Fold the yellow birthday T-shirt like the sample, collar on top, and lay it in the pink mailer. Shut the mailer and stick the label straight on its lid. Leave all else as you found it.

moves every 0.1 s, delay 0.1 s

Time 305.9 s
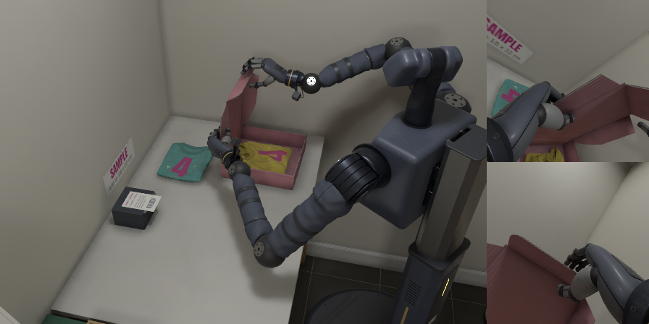C540 R508730645416549524452413513042t515518625i521575625m504575625r487576622l473578609e634703643 L486765616524500597597501476000t513463625i521450624m504447624r487447622l471446610e522780489

hold
hold
Rt500505500i500495500m500495500r500495500l500495500
hold
Rt500505500i500495500m500495500r500495500l500495500 Lr501504498l500501500
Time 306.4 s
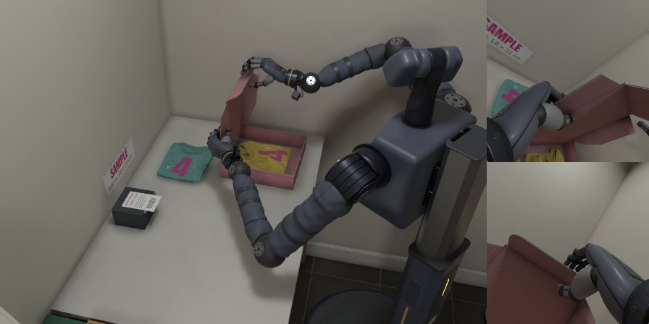C540 R508730645417550524452413513037t515520625i521573625m504573625r487574622l473575609e634703643 L486765616524500597597501476000t513463625i521450624m504447624r487447622l471446610e522780489

Rt500505500i500495500m500495500r500495500l500495500
Rt500504500i500495500m500495500r500495500l500495500
Rt500505500i500495500m500495500r500495500l500495500 Ll501502499
Rt500505500i500495500m500495500r500495500l500495500
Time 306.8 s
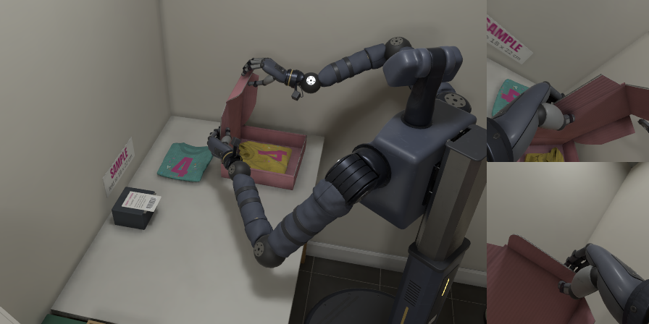C540 R508730645417550524452413513026t515526625i521567625m504566625r487567622l473569609e634703643 L486765616524500597597501476000t513463625i521450624m504447624r488448622l471446610e522780489

Rt500505500i500495500m500495500r500495500l500495500
Rt500505500i500495500m500495500r500495500l500495500
Rt500505500i500495500m500495500r500495500l500495500
Rt500505500i500495500m500495500r500495500l500495500
